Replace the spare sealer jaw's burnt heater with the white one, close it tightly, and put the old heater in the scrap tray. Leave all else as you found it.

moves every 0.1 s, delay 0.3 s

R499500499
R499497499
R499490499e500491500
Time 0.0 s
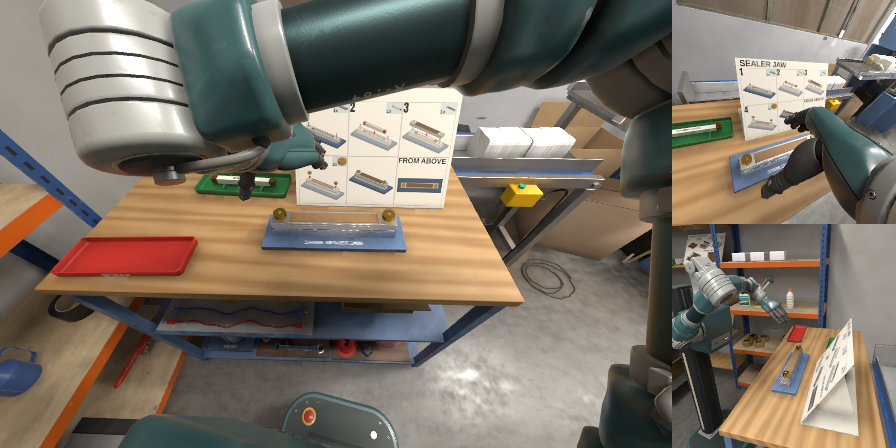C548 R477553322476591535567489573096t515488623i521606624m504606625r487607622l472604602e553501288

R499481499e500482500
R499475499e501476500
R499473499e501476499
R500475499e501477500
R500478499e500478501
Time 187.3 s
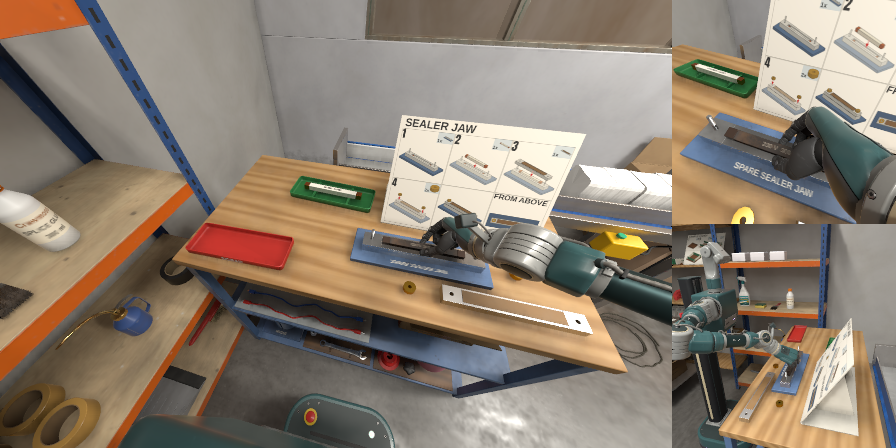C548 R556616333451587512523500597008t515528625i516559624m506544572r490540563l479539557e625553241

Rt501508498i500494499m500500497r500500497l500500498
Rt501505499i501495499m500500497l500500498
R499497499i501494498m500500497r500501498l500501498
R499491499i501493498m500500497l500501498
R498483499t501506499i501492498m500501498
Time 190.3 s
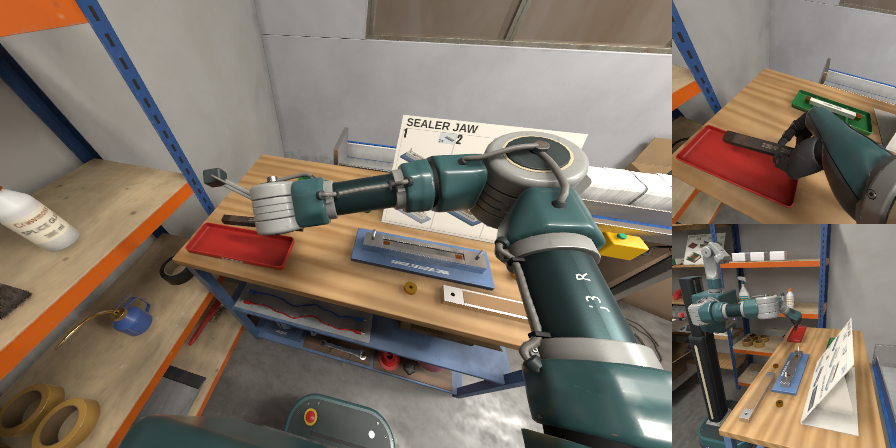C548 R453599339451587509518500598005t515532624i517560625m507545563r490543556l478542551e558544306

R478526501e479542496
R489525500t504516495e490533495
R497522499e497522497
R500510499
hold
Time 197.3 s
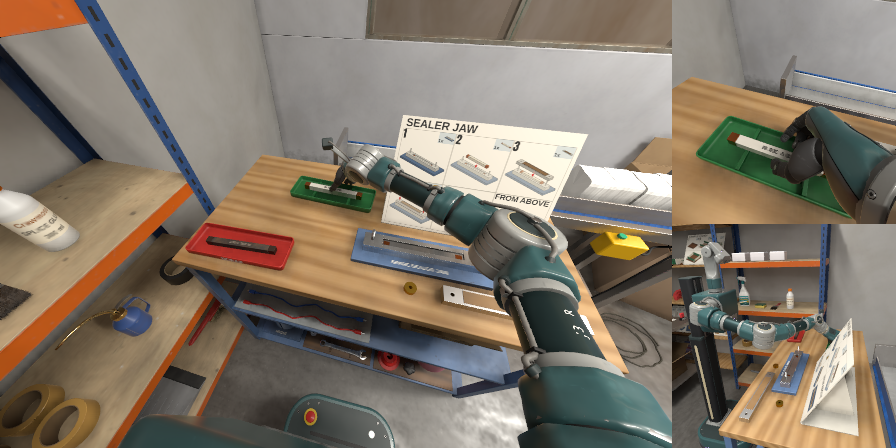C548 R498619395452586514529500596018t515524624i515569626m507544574r490540566l479539559e570573301

R499499500t500501500i500501500m499500501r500500501l500499500
Rr500500501l500500501
Rr500500501
Rt500504500i500496500
Rt500510500i501490500
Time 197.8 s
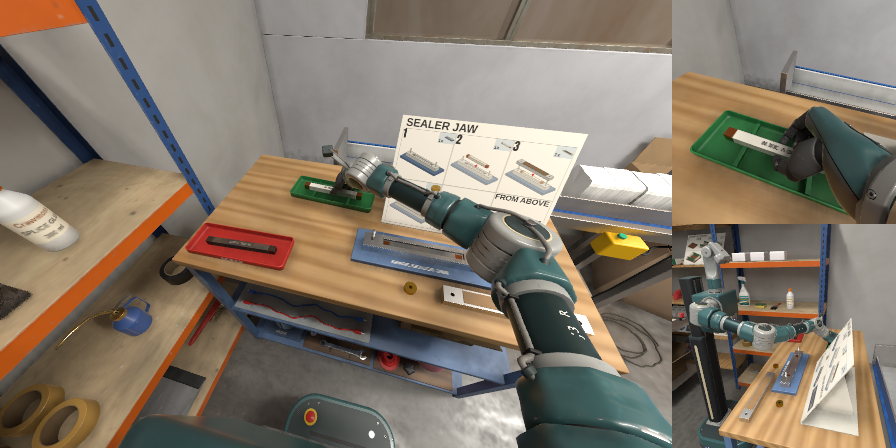C548 R498622395452586515529500596009t516529623i516562624m507544573r490540565l479539558e569574301

Rt500504499i500498499m500500499l500500499
Rt501508498i501494498m500500497r500500498l500500498
Rt501512496i501490496r500500497l501500497
Rt501514496i501488496m500500497r500500497
Ri502488496m500500497r500500497l501501497
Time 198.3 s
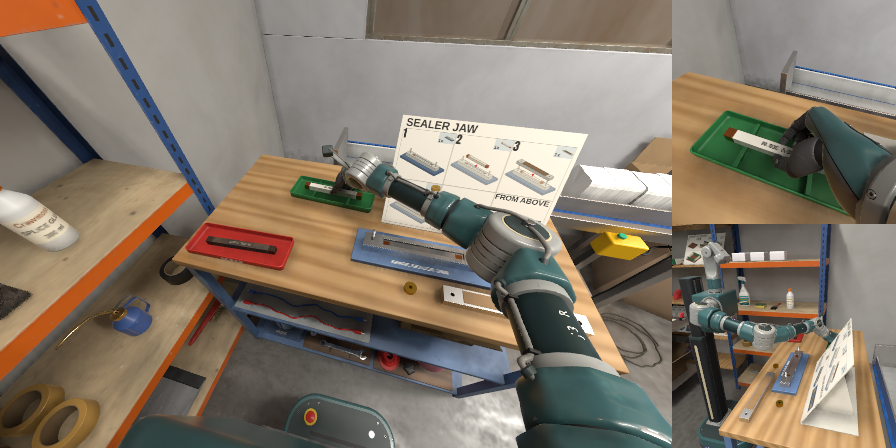C548 R498622395452586515529500596006t515531625i516562625m506544575r490540566l479539560e569574301

Rt501513496m500500497r500500497
R499496499m500500497r500500497l500500498
R499489499t501513496m500500497r500500497l500500498
R499479499m500500497l500500498
R499469499t502513496m500500497r500501497l500501498
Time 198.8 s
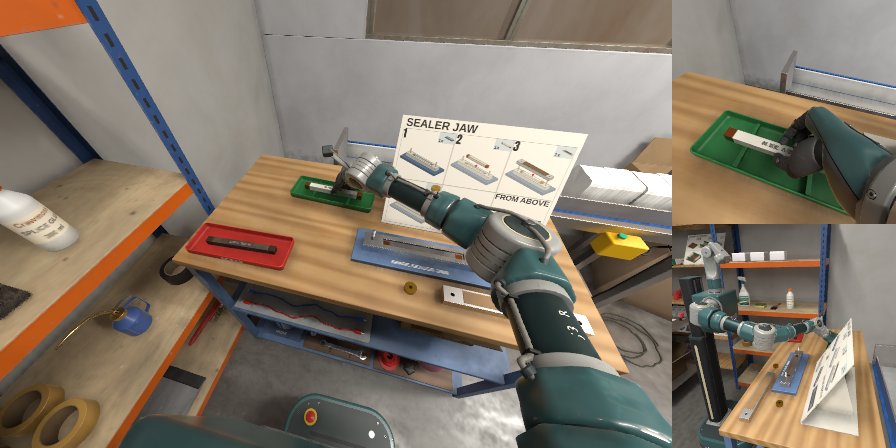C548 R498622395452586514529500596004t515533624i516561624m506544570r490540561l479540555e569574301

R500462497
R501458495500500499500t503513496m500500497l500501498
R506462485e515480497
R512470471501499498500m500501498r500501499e529484489
R520481458503499497500e541490481
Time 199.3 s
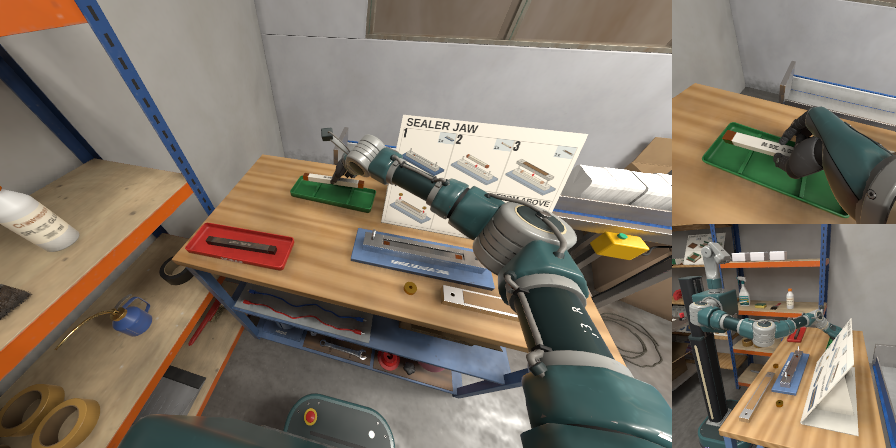C548 R498609395452586515529500596004t514533624i516561624m506544565r490541558l479541553e571569301

R526491450503498497500
R529497447503498497500r499501499
R531499448502498496500
R533500450503499496500e542500464
R537500452503499496500e541496460
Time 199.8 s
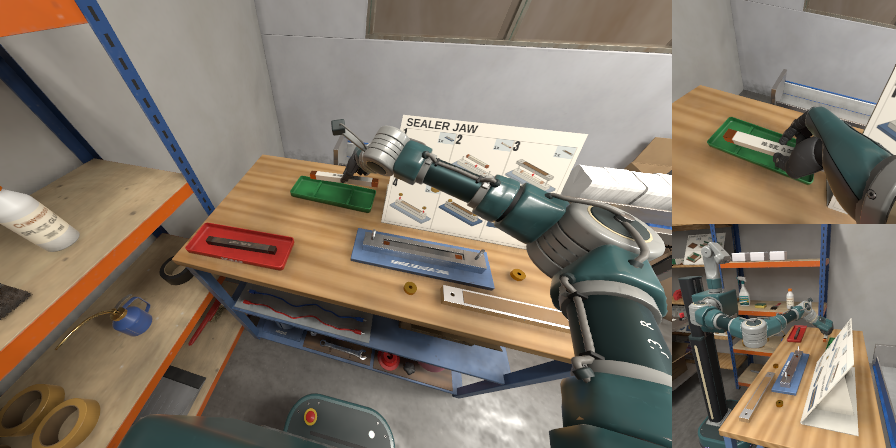C548 R508598378455588517528495596005t515533624i516561624m506545563r490542557l478541551e586563295

R540500453502499496500
R542499456502498496500
R544499459503498497500
R546499462503499497500
R547499465503499497500
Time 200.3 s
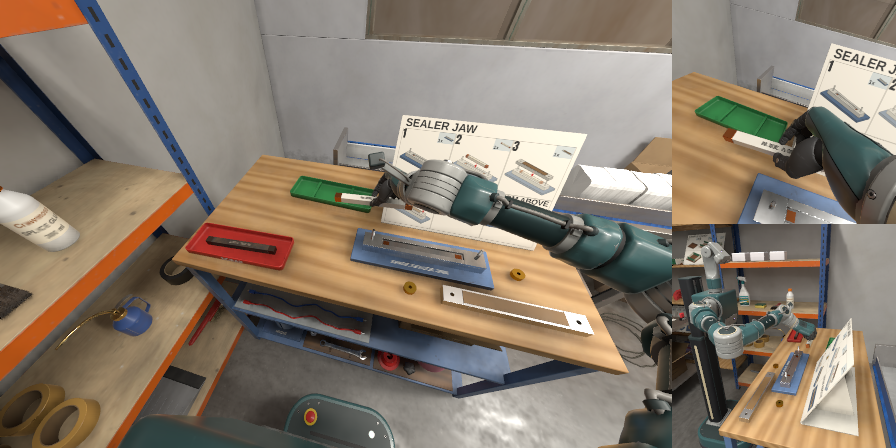C548 R527598354461589522526488596005t515533624i516561624m506545563r490542556l478541551e607562276

R547499468502499496500e524491437
R541500474502499497500e516491445
R530502481502499498500e510494457
R517505489
R507503495
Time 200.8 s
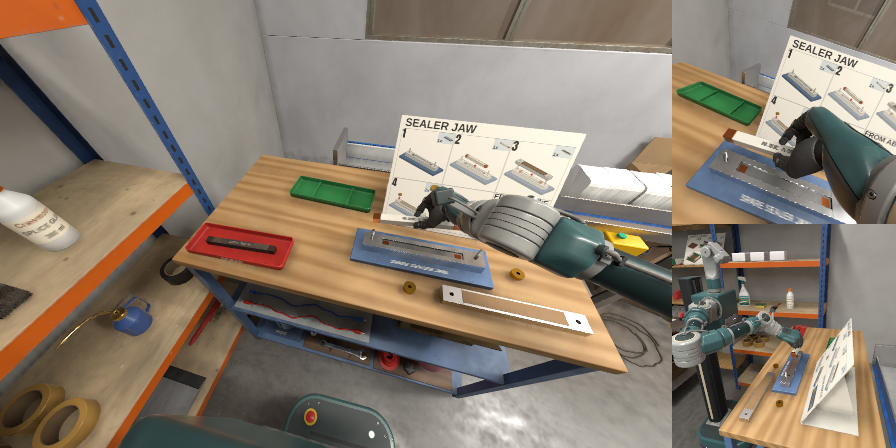C548 R551597338465590526523481595005t515533624i516561624m506545563r490542556l478541551e622561247

hold
hold
hold
hold
hold
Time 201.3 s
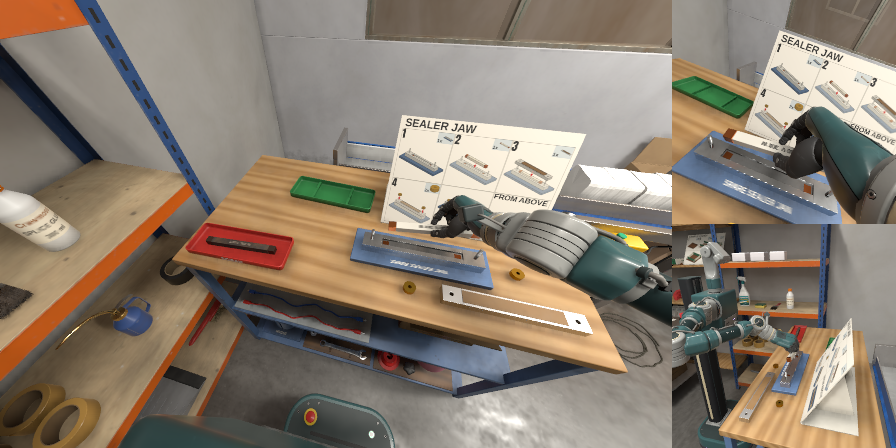C548 R557599334466590527522480595005t515533624i516561624m506545563r490542556l478541551e625559236

hold
R499508499
R498517499
R498525499
R498525500
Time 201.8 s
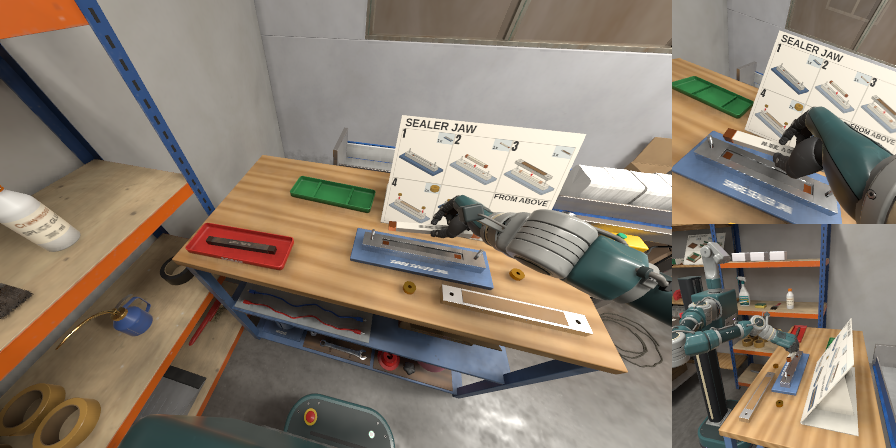C548 R557599334466590527522480595005t515533624i516561624m506545563r490542556l478541551e625559236

R499522499
R498515499
R498510499
R498507499
R499504499
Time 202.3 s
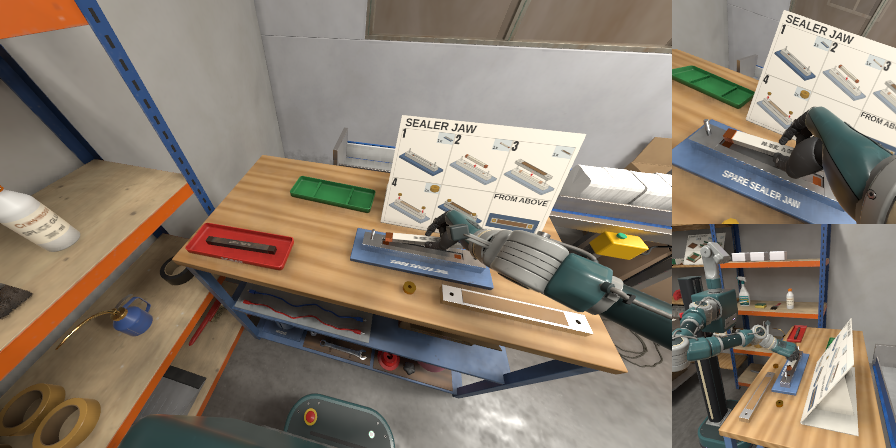C548 R557610334466590527522480595005t515533624i516561624m506545563r490542556l478541551e625563236

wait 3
R499499500
hold
hold
R499499499
hold
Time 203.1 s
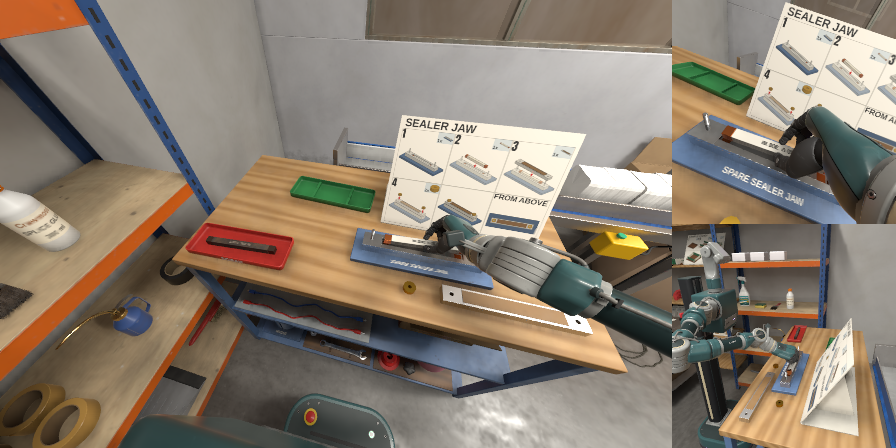C548 R557613334466590527522480595005t515533624i516561624m506545563r490542556l478541551e625565236

hold
R497500498500501499500
R496500496501502499500t503514496i501489497
R495500497501502500500
R496500498500501500500
R497502500499500500500t502512496i502487496
R498503499498500500500
R498503497497500501500
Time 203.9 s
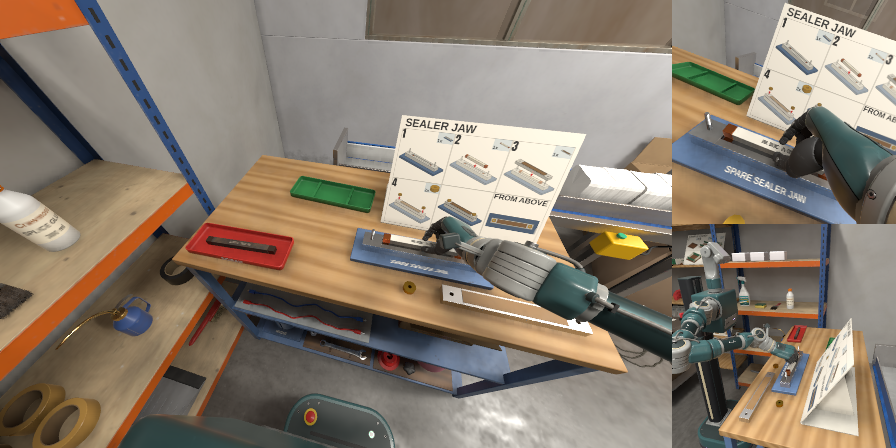C548 R556614333467590528524479595004t516534624i516562625m506545563r490542556l478541551e625565237

R498501496497500501500
R499501498493500501500
R500501501489501502500
R500501503487501503500e499491512
R500500503489501503500
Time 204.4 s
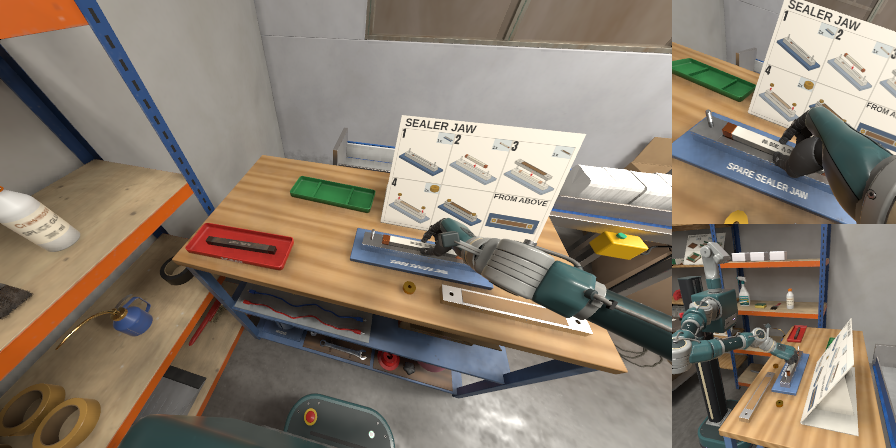C548 R556615332466591524524483596004t516534624i516562625m506545563r490542556l478541551e624565237

R500499502494500501500
R499499500
hold
hold
Rt501506498i501493498
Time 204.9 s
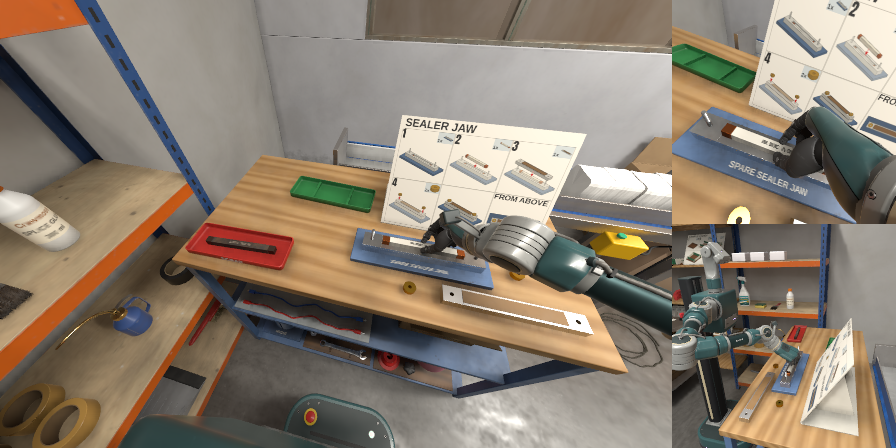C548 R556616333463592510525500597004t516534624i516562625m506545563r490542556l478541551e624562242

Rt500499500i500499500
Ri500501500
Rt500499500i500502500
Rt500499500i500503500
Rt500498500i500503500
Rt500491500i500507500m500499504r500500503l500499502
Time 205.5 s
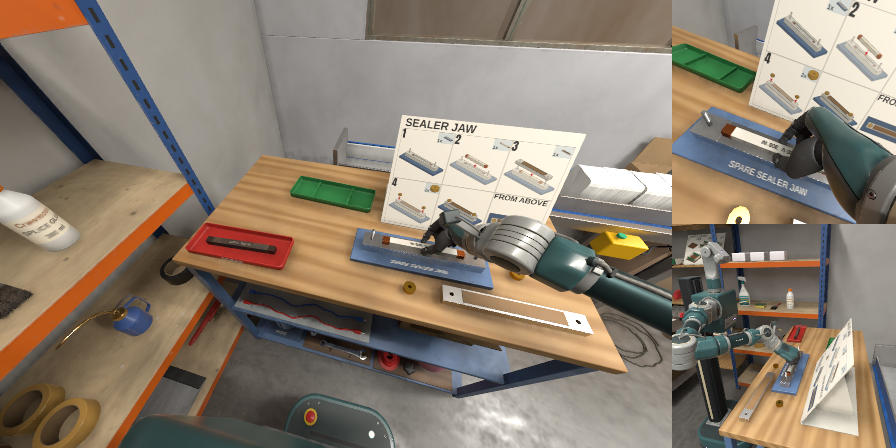C548 R556615333463592510525500597007t516532624i516563625m506545563r490542556l478541551e624563242

Ri499505500m500500506r500499504l501498505
Ri499504500m500500506r501497504l500499504
Rm500500506r500499505
Rm500500502l500500502
Rm500500502r500500504
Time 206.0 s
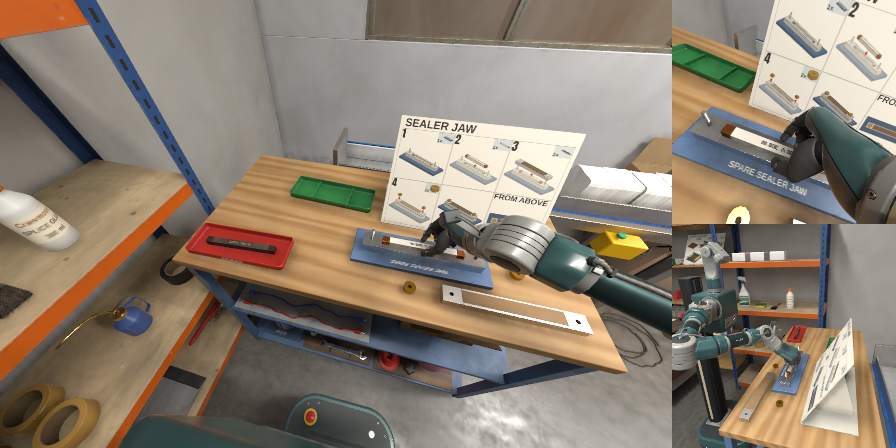C548 R556615333463592510525500597018t516524624i516570625m506544567r490542559l478540554e624562242

R499496499m500500502r500500502
R499490499r500500502l500500502
R499483499m500500502r500500502
R498478499m500500502
R498477499l501500501
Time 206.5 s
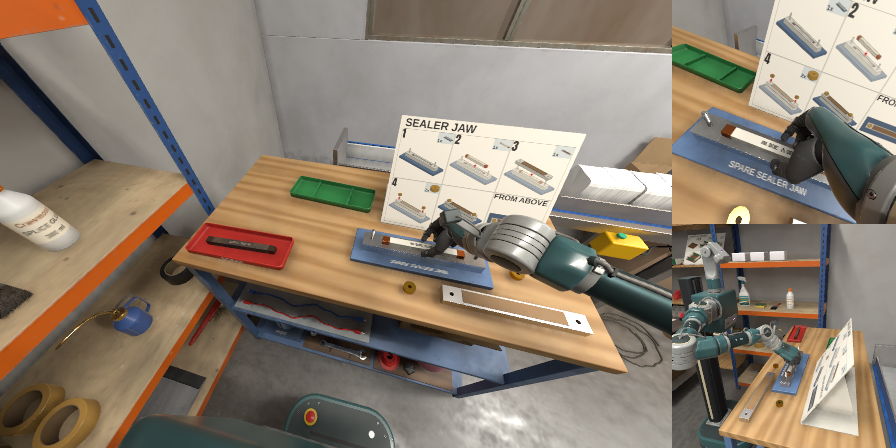C548 R556615333463592510525500597020t516523624i515571625m506544572r490540564l478540557e624562242

R498480499
R499487499
Rl500499501
hold
hold
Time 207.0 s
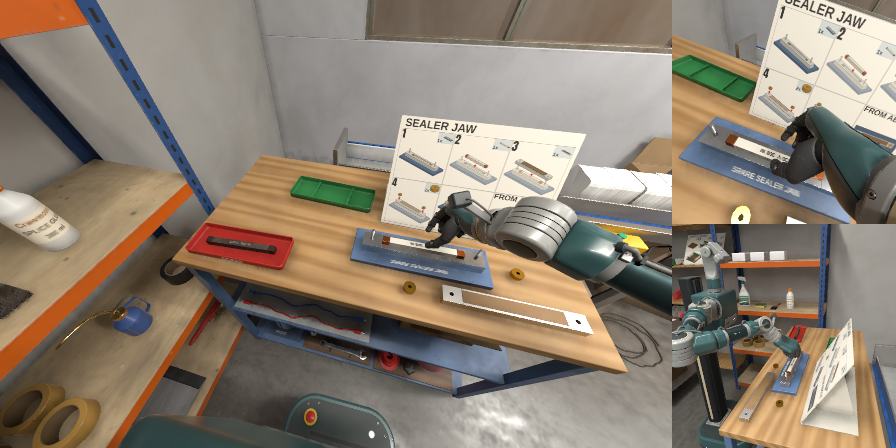C548 R556605333463592510525500597020t516523624i515571625m506544574r490540566l479540559e624560242

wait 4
Rt499499501i500502501m500500501
Rt499492502i500510502m499501509r500499505l501500501
Rt499480502i500522501m498514535r499500523l502497513
Rt500471499i504527499m498536547r497523549l499510537
Rt501473497i504522497m499557539r495553550l495542546
Ri505514497m500544518r498565530l491561531
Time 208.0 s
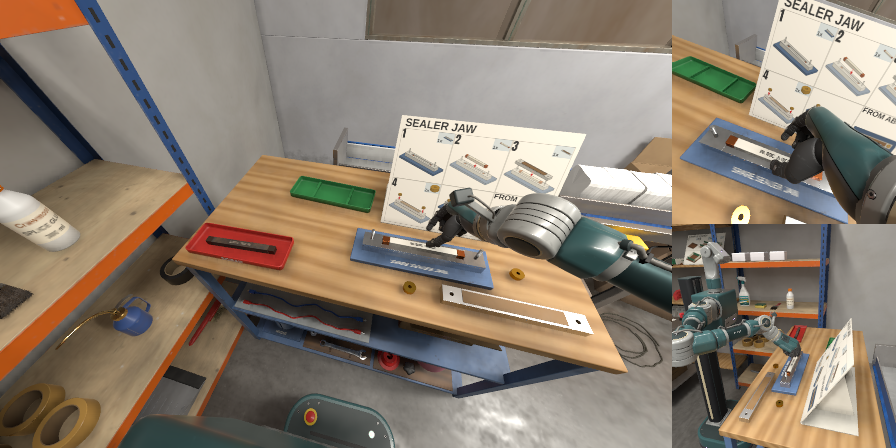C548 R556604333463592510525500597027t515518625i515578627m506544580r490539569l479538561e624559242

Rm500530503l494552508
Rr502519498l498529493
Rr501507499l500512494
R502499496t500505501i500490501m500492499r500494500l501489504
R509500490t500511501i500484501m500488500r500488500l500489505
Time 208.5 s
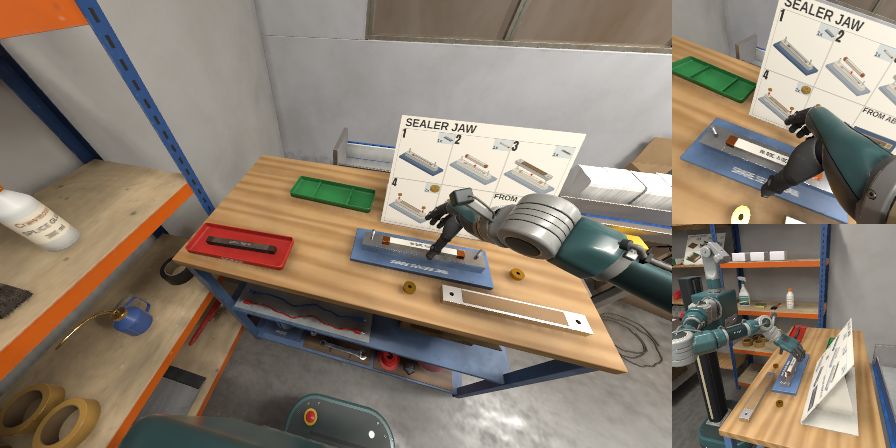C548 R556604333463592510525500597096t515488623i521606624m504602626r487603622l472596607e624559242

R520501482500500499500t499513501i500485501m500488500r500489500l500489504
R529502474501500498500t499513500i500487500m500488500r500489500l499497500
R535501469501499497500t500512500i500488500m500488500r500488500
R537502466t500513500i500495500m500488500r500489500l499501499
R538502466500499498500t500505500i500495500m500495500r500495500l499503498
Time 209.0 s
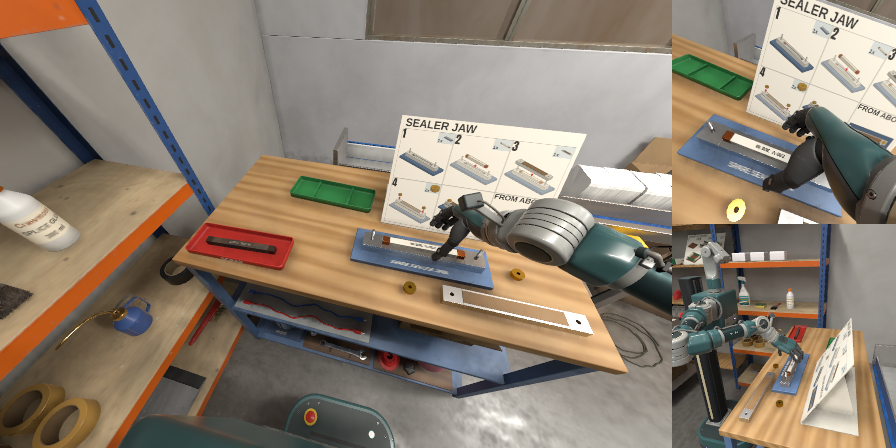C548 R560605329463592510525500597080t515498624i521591625m504594625r488594622l473587610e625559236

R538503466501499497500t500504500m500496500r500496500l499503498
R538502466501499497500t500501500i500498500m500499500l499501498
R538503466t500507500i500497500m500498500l499499498
R537505468500500498500t500501500i501500500m499500500l500503498e486495455
R533510471501500497500t500506500i500497500m500498500l500500499
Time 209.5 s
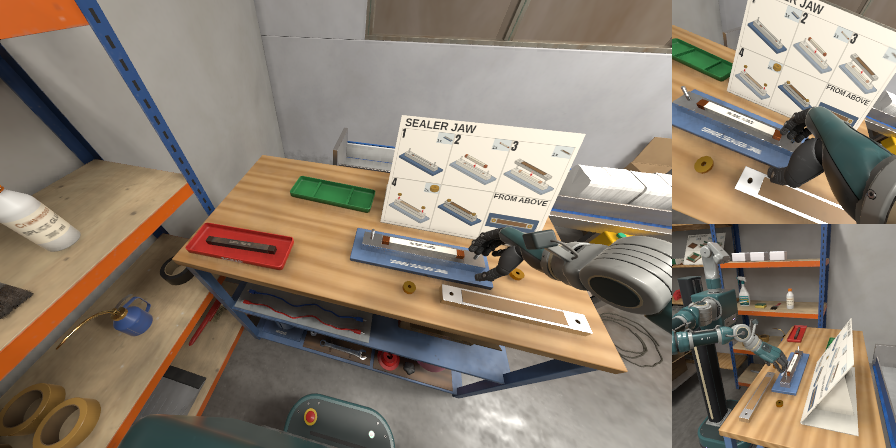C548 R580606314467594511524497597054t515511624i521580625m504581625r488582622l473582611e625555209

R524513478501499498500t500499500i500501500m500499500
R514517487
R505515495m500501500
hold
hold
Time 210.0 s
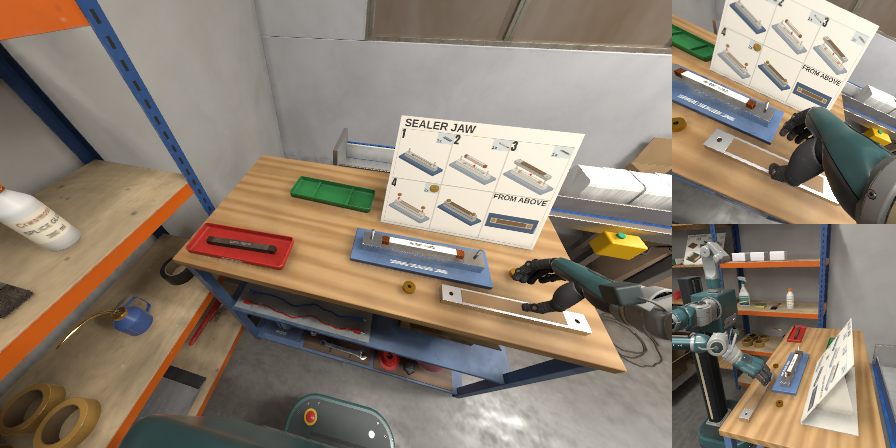C548 R597610299471595512523495597047t515516624i521578625m504579625r488580622l473582609e618552188

R499499500
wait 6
R498500501
hold
hold
hold
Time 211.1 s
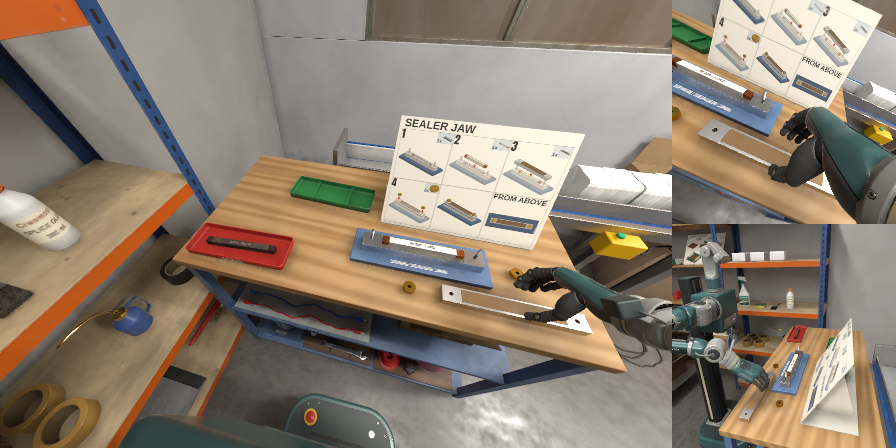C548 R599613298471595512523495597050t515515624i521579625m504580625r488580622l473582609e618551188

R498509500t500501500r500498500l500499500
R497519500t500505500i500497500m500499500
R497526501500501500500t500501500i500499500m500498500l500499500
R498525501t500506500i500497500
R499519500t500499500i500501500
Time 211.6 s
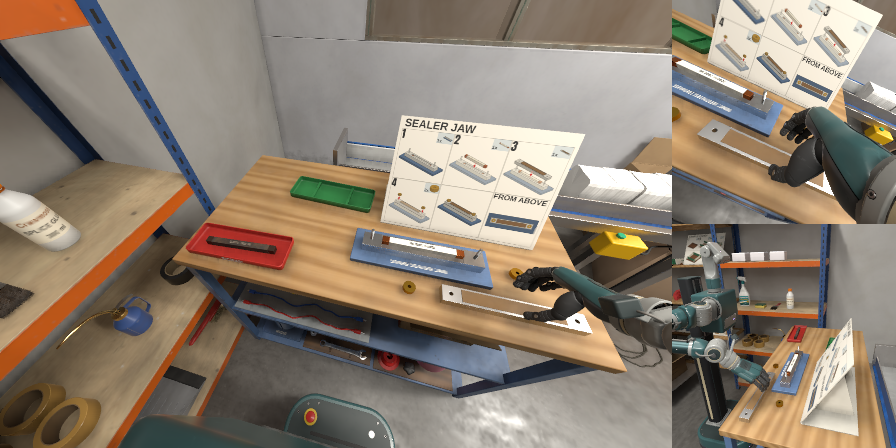C548 R599615298471595512523495597050t515515624i521579625m504580625r488580622l473582609e619552188

R498512499i500501500
R498506499t500497500i500501500
hold
hold
R499499500
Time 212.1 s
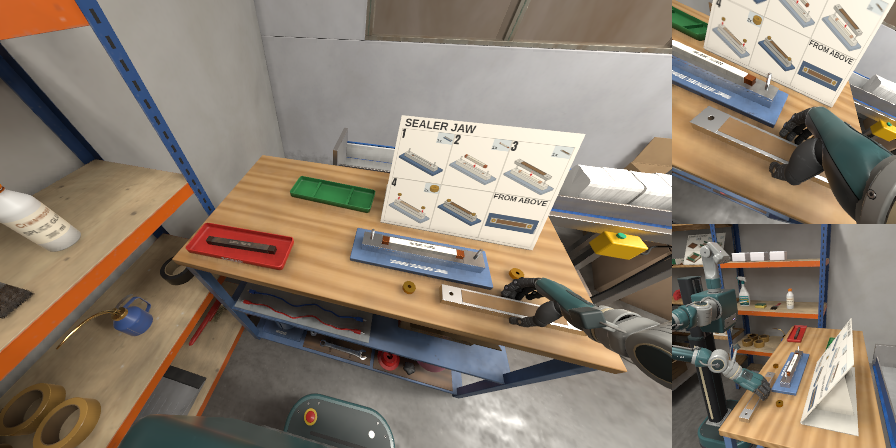C548 R598625298471595512523495597045t515518624i521578625m504578625r488578622l473581609e620552192

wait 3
Rt500506500i500495500m500495500r500494500l500494500
Rt500511500i500489500m500489500r500489500l500489500
Rt500505500i500498500m500499500r500495500l500494500
Rt501514497i500494499m500497499r500497499l500497500
Rt503528492i500489497m500496498r500496499
Rt503534487i499483495m500492497r500495499
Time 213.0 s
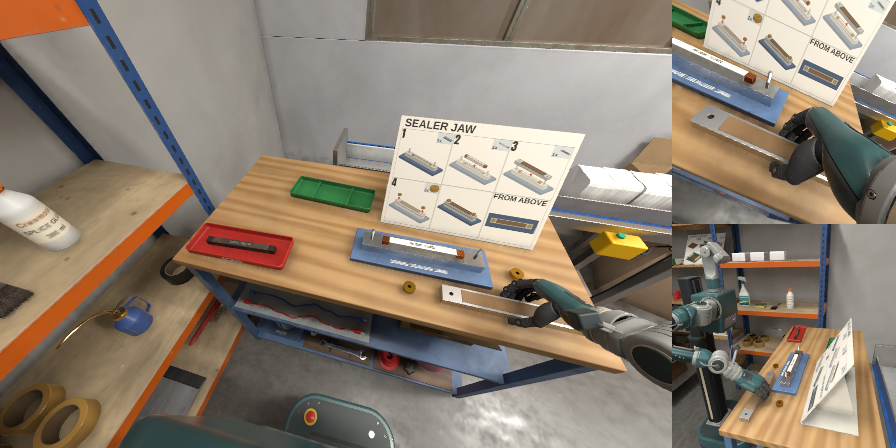C548 R598626298471595512523495597038t515521625i521574625m504574625r488573622l472575609e620552192

Rt503532488l500498500
Rt503534488i499481495m500489497r500494499l500497500
R499494500t503533488
R499484500
R499474500l501497500
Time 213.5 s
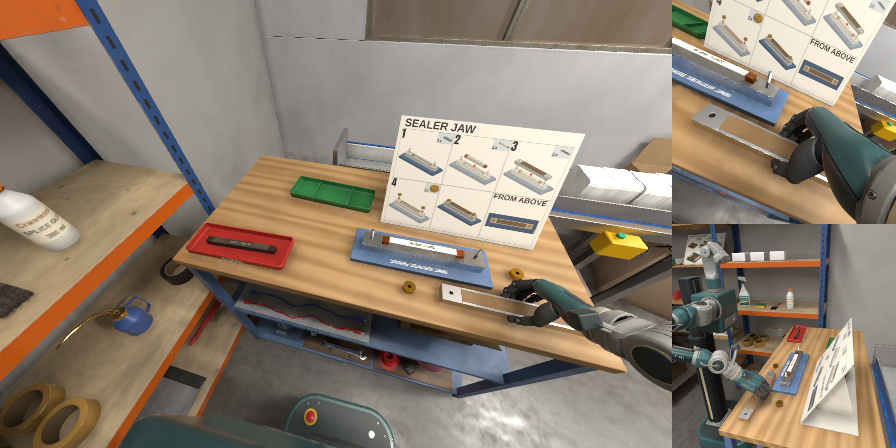C548 R598626298471595512523495597034t515524624i520573625m504573625r487573622l472573609e620552192

R498467499
R498464499
R498463500e496502491
R491466505t500534487r501495499
R481472514500499500500
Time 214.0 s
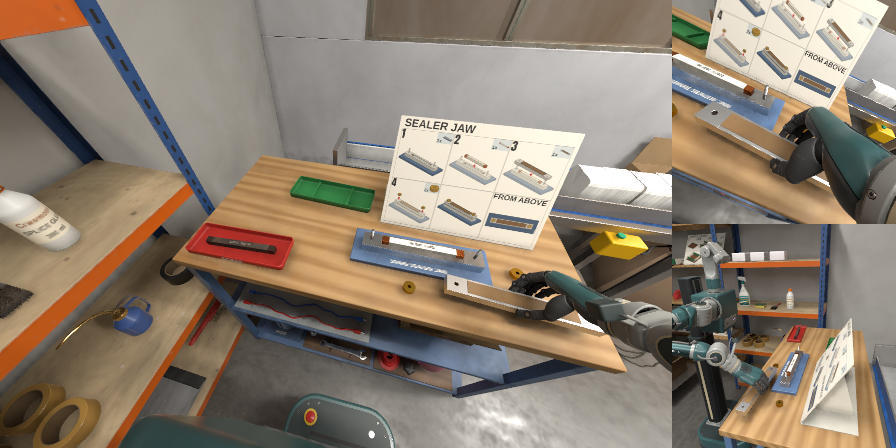C548 R599614298471595512524495597034t517523624i520573625m503572625r487571622l473570609e618551188

R470481523
R462491531500498499500
R458497534500498499500
R456499535500498500500
R456499535500498500500
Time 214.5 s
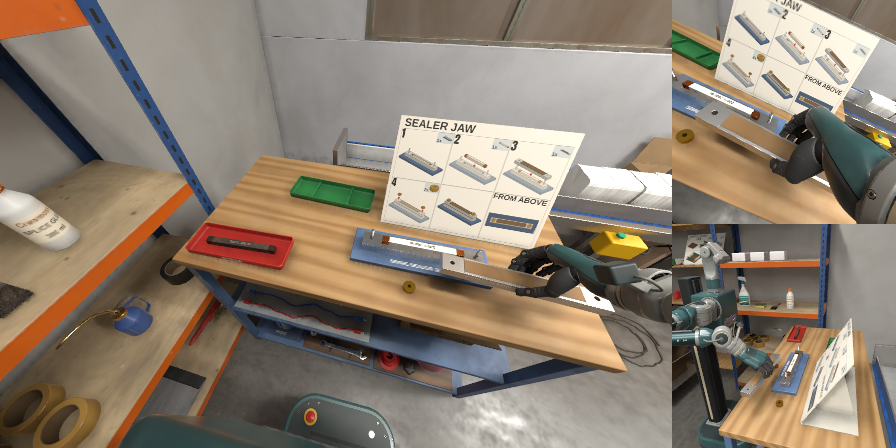C548 R590603305471595512523495597034t517523624i520573625m503572625r487571622l473570609e620552193

R456499534t499534487l500498500
R457499534501498500500e502506557
R459499532
R465498528
R473499520500499500500
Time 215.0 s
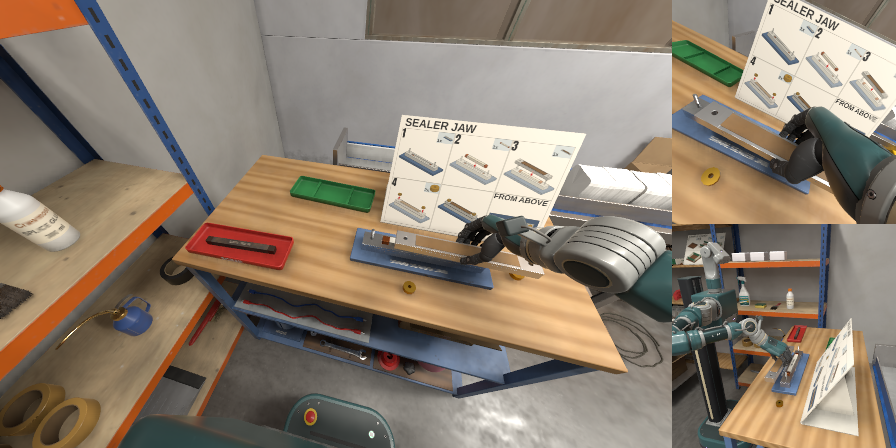C548 R569603322471595510519496598034t516523624i520573625m503572625r487571622l472570609e626557221

R484498512
R492498504
Rt498534487m501491497
hold
hold
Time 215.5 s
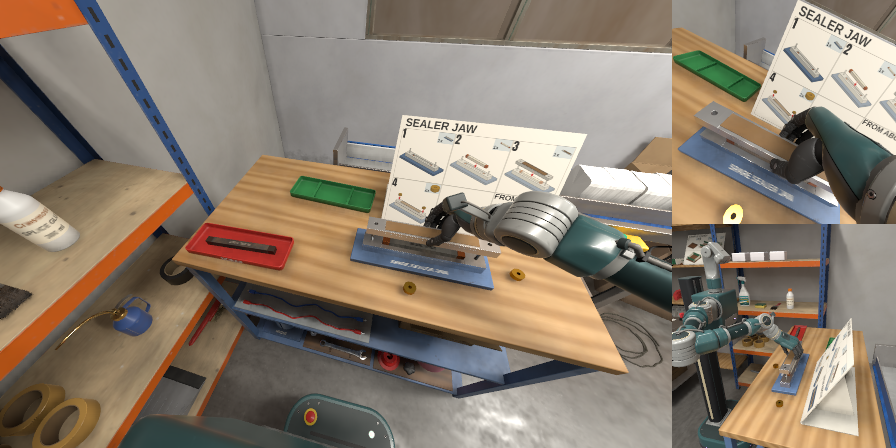C548 R555603333470595510517495598034t516523624i520573625m503572625r487571622l472570609e624559244

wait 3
R499499500500500499500
R498501500
R497503500500501499500
R498503500
R498501500500499499500
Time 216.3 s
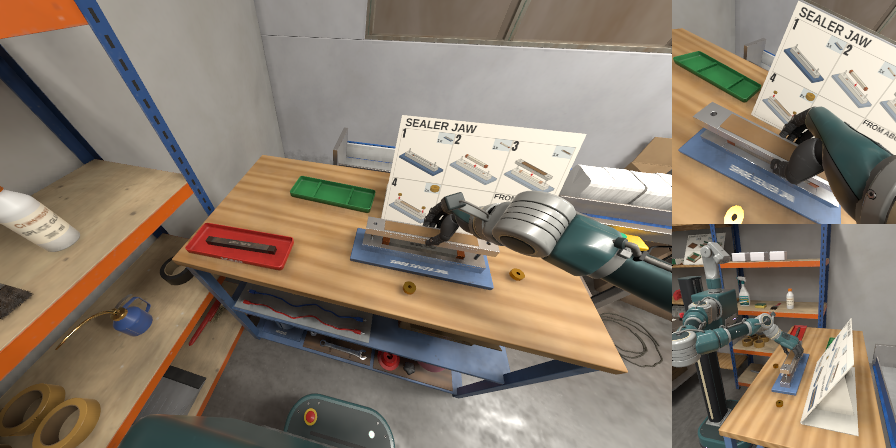C548 R555604333471595510517495598034t515523624i520572625m503572625r487571622l472570609e623560244

R498500501
R499499498500500500500
R500499496500502500500
R501499497
R500499501
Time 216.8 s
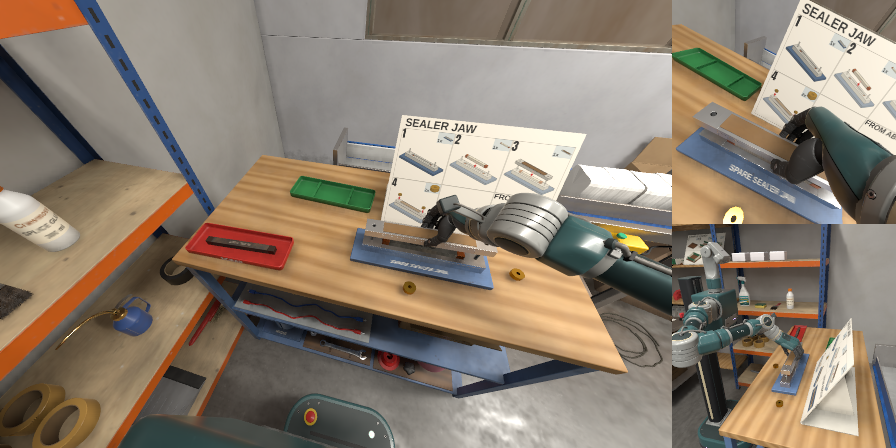C548 R554605334471595510517495598034t515523624i520572625m503572625r487571622l472570609e623560245

R499499501500499500500
R497499498500498500500
R497500498
R499500499501500500500
hold
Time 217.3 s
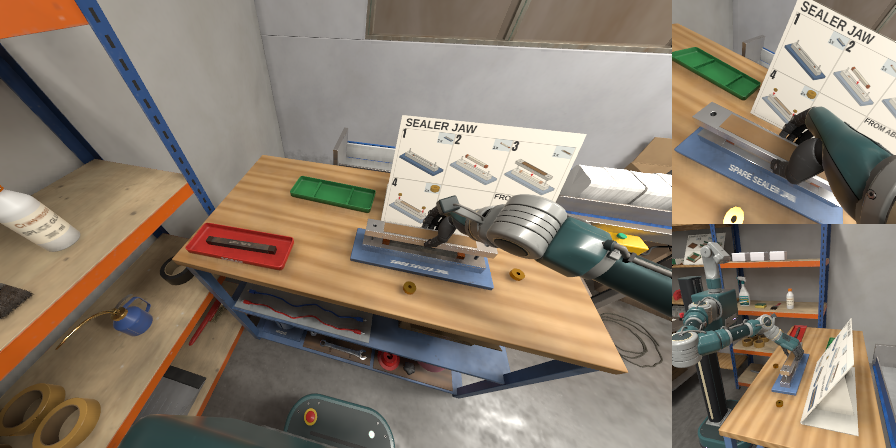C548 R555606334471595510518495598034t515523624i520572625m504572625r487571622l472570609e623560245

hold
hold
hold
hold
hold
